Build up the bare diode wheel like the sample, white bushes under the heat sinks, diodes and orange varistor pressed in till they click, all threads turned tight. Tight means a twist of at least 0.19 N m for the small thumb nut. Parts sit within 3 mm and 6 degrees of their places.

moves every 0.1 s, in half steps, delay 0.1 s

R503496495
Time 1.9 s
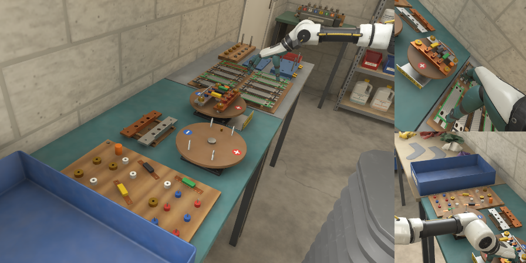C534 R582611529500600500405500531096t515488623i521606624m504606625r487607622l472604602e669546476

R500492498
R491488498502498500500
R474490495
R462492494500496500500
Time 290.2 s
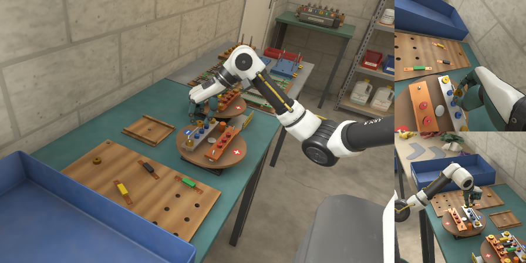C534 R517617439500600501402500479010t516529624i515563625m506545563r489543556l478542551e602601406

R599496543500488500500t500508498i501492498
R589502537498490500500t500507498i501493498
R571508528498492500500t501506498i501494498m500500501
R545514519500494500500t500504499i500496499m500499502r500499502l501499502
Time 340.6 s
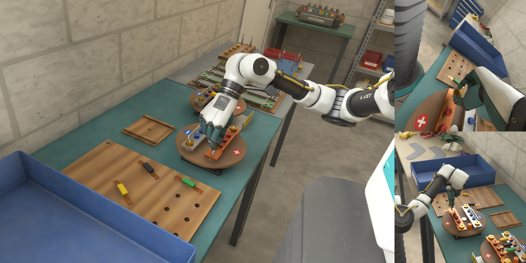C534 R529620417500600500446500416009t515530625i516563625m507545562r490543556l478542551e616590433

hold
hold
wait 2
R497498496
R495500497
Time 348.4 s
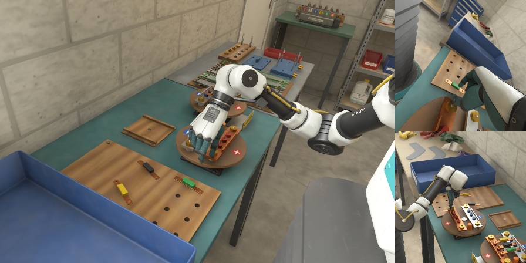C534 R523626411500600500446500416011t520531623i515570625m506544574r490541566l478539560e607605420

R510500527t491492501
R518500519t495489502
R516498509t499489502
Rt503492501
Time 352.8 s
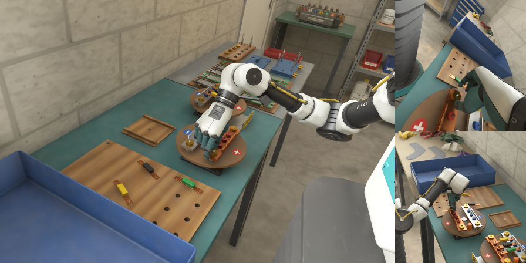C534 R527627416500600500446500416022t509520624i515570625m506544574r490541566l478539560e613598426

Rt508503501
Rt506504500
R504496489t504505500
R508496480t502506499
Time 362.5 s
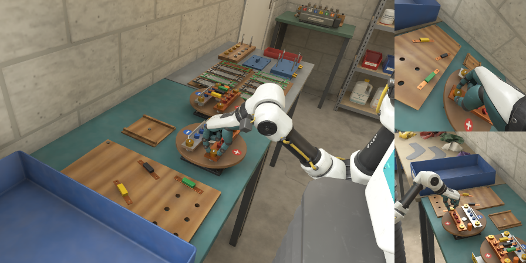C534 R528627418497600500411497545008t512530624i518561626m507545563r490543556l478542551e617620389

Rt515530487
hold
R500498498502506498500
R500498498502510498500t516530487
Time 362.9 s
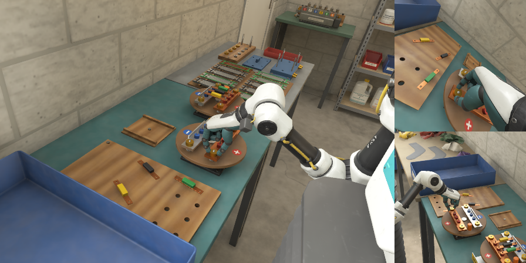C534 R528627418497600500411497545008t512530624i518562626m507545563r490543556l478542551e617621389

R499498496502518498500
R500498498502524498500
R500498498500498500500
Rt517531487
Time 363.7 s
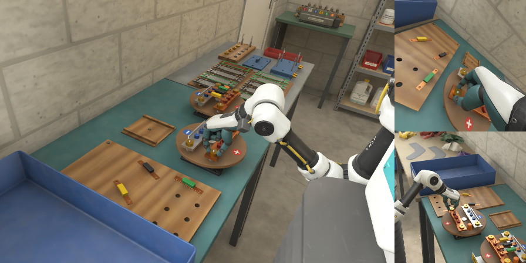C534 R528627418498600501413498548008t514530624i518562626m507545563r490543556l478542551e615622385

R499494496t506511497i500490497
R499492496t500499500i500501500
R500488498t501497500i501503500
R498478498500500498500t501496500i500504500
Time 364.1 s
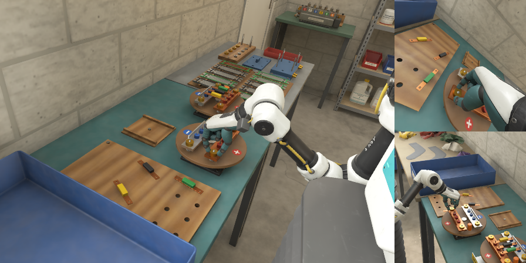C534 R528627418498600501413498549011t513528624i518564626m507545563r490543556l478542551e614622385

R491470498499496496500t501495500i499505500m500499504r500498503l501498502
R462468496499474496500t501497500i498504500m500499506r500497504l500499503
R433472493500450498500t501499500m500500506r500498506l501498505
R414486491500436500500i498500499m499500506r500500504l500500504
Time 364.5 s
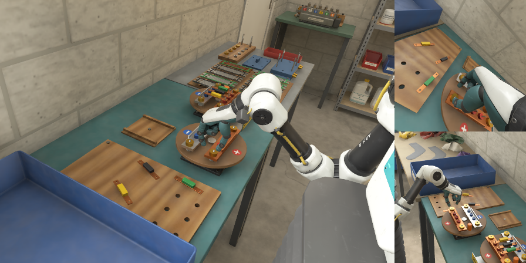C534 R524621417500600500407500538017t515524624i517569626m507544568r490540559l478541553e608621389

R408502488498432500500t500501500m499499505r500500503l500500502
R405514487498428500500i499500500m500500502r500500502l500500502
R404520489500428500500m500500502r500500502
R404528489500428502500r500500502
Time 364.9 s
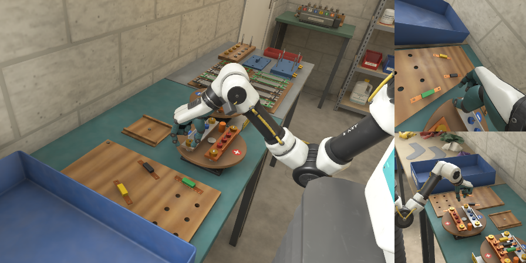C534 R505622416501600500401501489017t515525624i515569625m506544573r490540564l478540557e593617397

R406536489498428502500r500500502l501500501
R416544489498436502500
R429548490500444502500
R455544491500464502500l500499501
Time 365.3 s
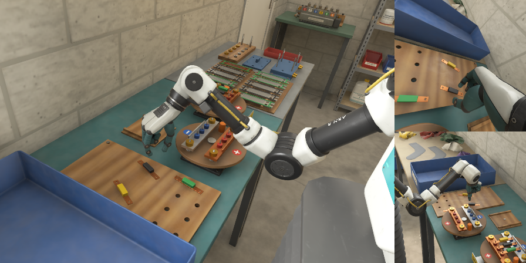C534 R486631414501600500417501444016t515525624i515569626m506544574r490540566l479540559e572610397

R478534494500482502500
R495520497500494502500
R502508498
R502502498
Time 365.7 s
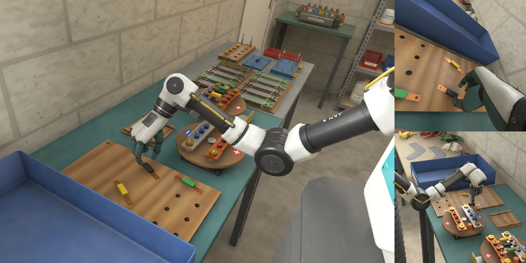C534 R481638414500600500425500433016t515525624i515569626m506544574r490540566l478539559e565607396

hold
hold
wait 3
R504496497
hold
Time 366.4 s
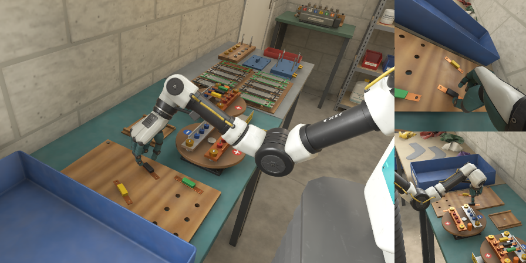C534 R481638414500600500425500434016t515525624i515569626m506544574r490540566l478539559e565607395

R504496497
hold
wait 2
Rt500503499i500496499
Rt501512497i502487497m500500498r500500498l501501499
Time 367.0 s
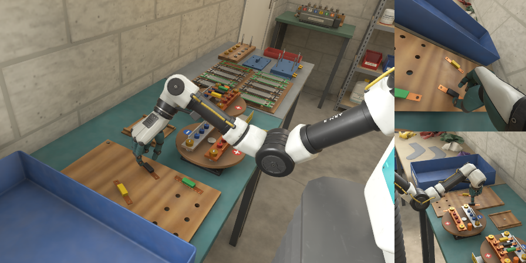C534 R482638414500600500425500434016t515525624i515569626m506544574r490540566l478539559e566607395

Rt500503499i500496499m500500501r500499500l501500500
Rt501511497i501489497m500500498r500500498l500500499
Rt500499501i500501501m500500501r500500501l500500501
Rt501509498i502491497m500500498r500501498l500500499
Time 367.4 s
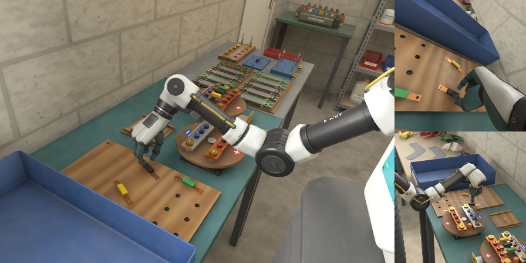C534 R482638414500600500425500434004t516533622i516560624m506543573r490540565l479539559e566607395

Rt499497501i499503501m500500501r500500501l500500501
Rt499493502i498508502m500500501
Rm500500502
hold
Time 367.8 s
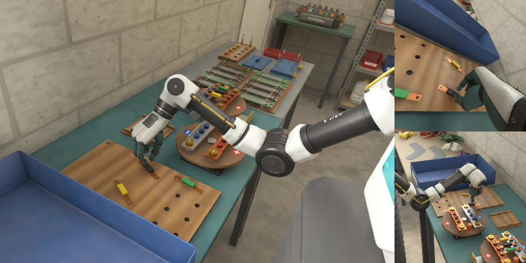C534 R482638414500600500425500434003t515533623i516560624m506543573r490540565l478539559e565607396

hold
R503510495500498500500
R505522493500496500500
R505524493
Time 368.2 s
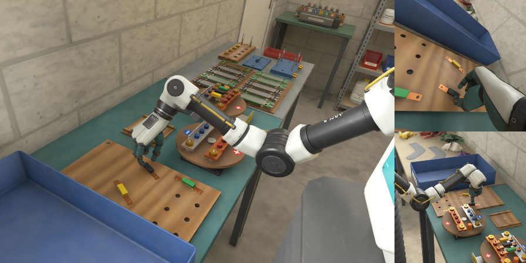C534 R482640414500600500426500433011t515528624i515565625m506544574r490540566l478539560e566607395

R503516495
R502510498
R502506498
hold
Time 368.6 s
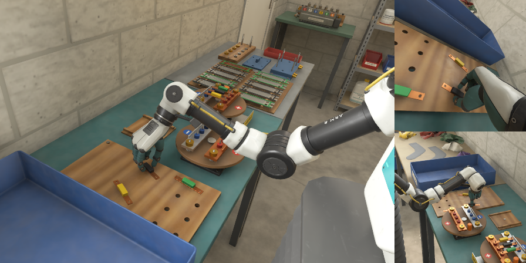C534 R482644413500600500426500432011t515528624i515565625m506544574r490540566l478539560e566608395

hold
hold
Rt500505500i500496500
R500498498
Rt500505500i500495500
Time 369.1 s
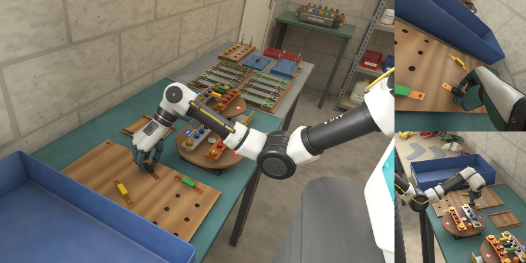C534 R482644413500600500426500432008t515531624i515563625m506543574r490540566l478539560e566608395

Rt500504500i501495500
R502496498t500502500i501495500
Rt500503499i500497499
Rt501507497i501493497m500500498r500500498l501500498
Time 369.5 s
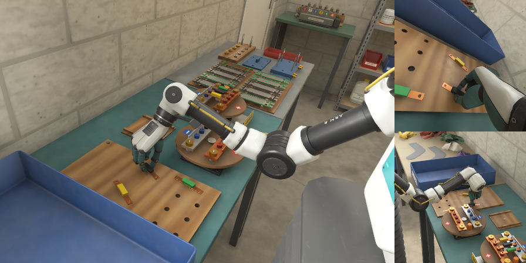C534 R482644413500600500426500432004t515533625i516560626m506543574r490540566l478539560e566608394

Rt501512496i501490496m500500497r500500497
Rm500500497r500500497l501500497
Rm500500497r500500497
Ri502490497m500500497r500500497l501500497
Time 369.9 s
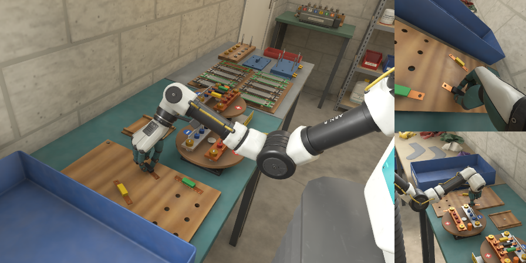C534 R482644413500600500426500432002t515534624i516559625m506544571r490540563l479539557e566608394

Rm500500497r500500497
hold
R502494498m500500497r500501497l500500498
R502486498
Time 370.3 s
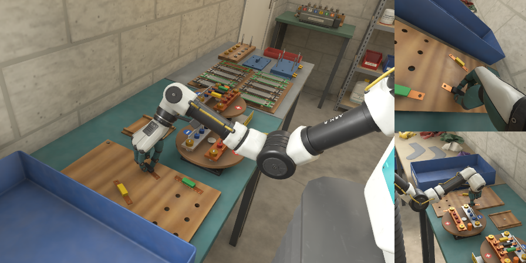C534 R482644413500600500426500432002t515534624i516559625m506544568r490540560l479539554e566608394

R506472499m500500497l500501498
R520452508500496500500
R539438521500492500500m500500497r499501499l500501499
R557432531500488500500
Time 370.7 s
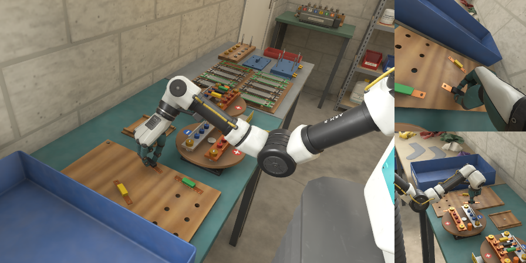C534 R485637415500600500428500431002t515534624i516559625m507544565r490541557l479540552e567608396

R569436537500486500500
R576442541500484500500t502510497m500501499r500501499l500501499
R578448541500484500500
R578450543500484500500
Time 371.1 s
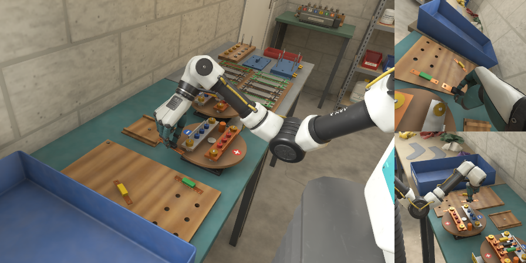C534 R499625423500600500435500424003t515534624i516559625m507545563r490542556l478541551e577606409

R580454543500484498500
R583460544500484498500
R583466546498484500500
R578476543498484500500
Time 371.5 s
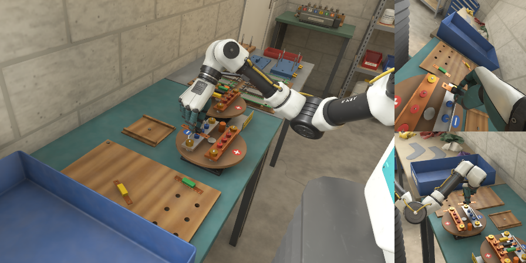C534 R516617432500600501444501417003t516534624i516559625m507545562r490542556l478541551e594597426

R569488537500486500500
R546506523500490498500
R525516513
R509514504
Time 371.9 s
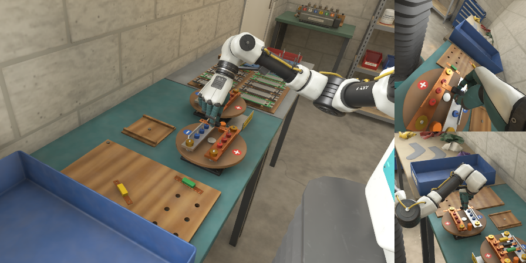C534 R528616439500600500452500412003t516534624i516559625m507545562r490542556l478541551e610583437

R502508500500498500500
hold
R500500498500500500500
hold
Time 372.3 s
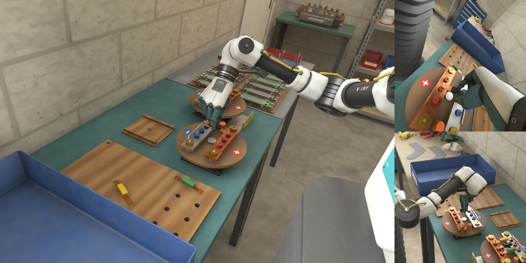C534 R529619440500600500452500412003t516534624i516559625m507545562r490542556l478541551e611584437

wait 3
R499496496
hold
hold
R500496498
hold
hold
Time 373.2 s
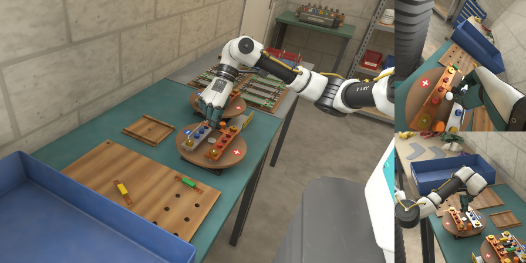C534 R529619439500600500452500412003t516534624i516559625m507545562r490542556l478541551e611584437

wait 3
R500500498
R500504498500498500500
R500506498
R500504498500498500500
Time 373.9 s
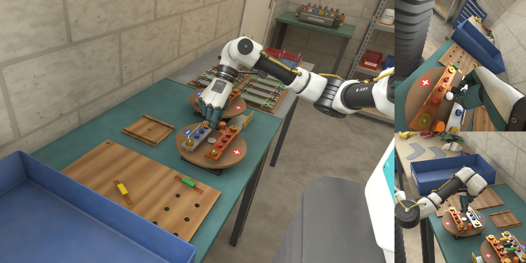C534 R529620440500600500453500412003t516534624i516559625m507545562r490542556l478541551e611584437

R500502498
R500502498
R502504498
R502506498
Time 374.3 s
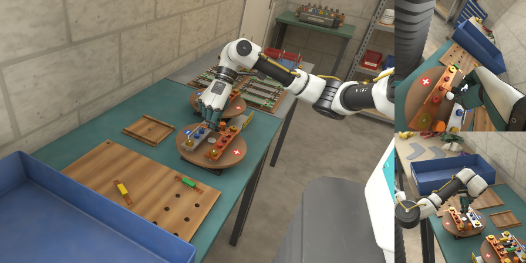C534 R529621440500600500454500411003t516534624i516559625m507545562r490542556l478541551e610586436

R500508498
R500508498
R500508498
R502506498
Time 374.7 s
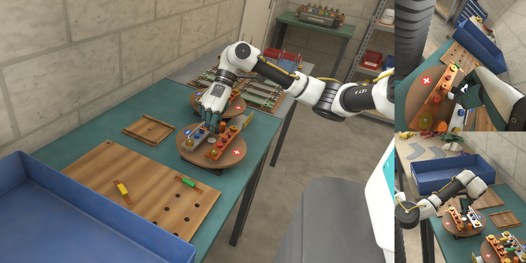C534 R529623440500600500453500412003t516534624i516559625m507545562r490542556l478541551e610587435

R502504498
hold
R499498496
hold
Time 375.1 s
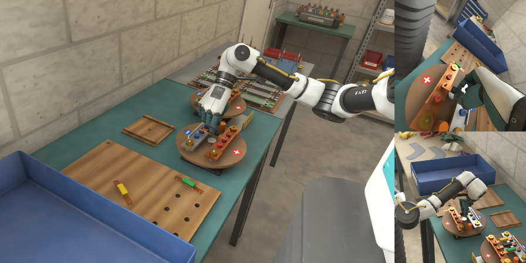C534 R529624440500600500453500412003t516534624i516559625m507545562r490542556l478541551e610587435

hold
Rt501505499i500495499
R500494498t499500500i500499500
R502492498t500498500i500502500
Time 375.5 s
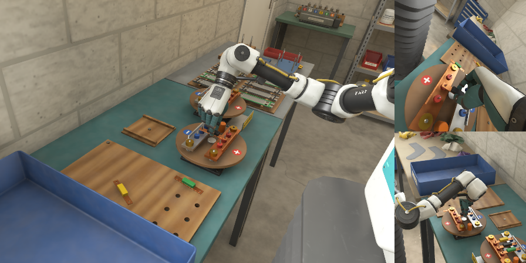C534 R529624440500600500453500411004t516534624i516560626m507545562r490542556l478541551e610588435

R502488498t500496500i500504500
R499480496
R496470491i500503500m500500502r500499501l500499501
R484470460500504500500r500497503l501498503
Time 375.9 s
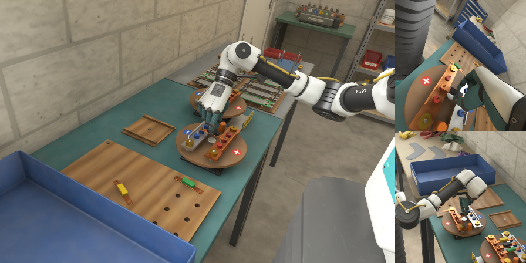C534 R529622439500600500453500411009t516530624i516564626m507545562r490542556l478541551e610587435

R470478426502508500500i499501500m500499507r500499506l501498505
R459500402500508500500t499499500m500499504r500500505
R456518397500508500500m500499507r500499503
R456534397500510500500m500500505r500500502l500500502
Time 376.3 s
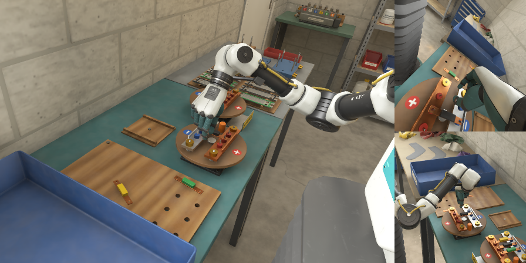C534 R522620424500600500449500414010t515529624i515565626m507544568r490540562l479539556e606593431

R460544404500510500500m499500505r500500502
R464554414500508500500r500500502l500500502
R471558428500506500500r500500502
R482550453500504502500r500500502l501500502
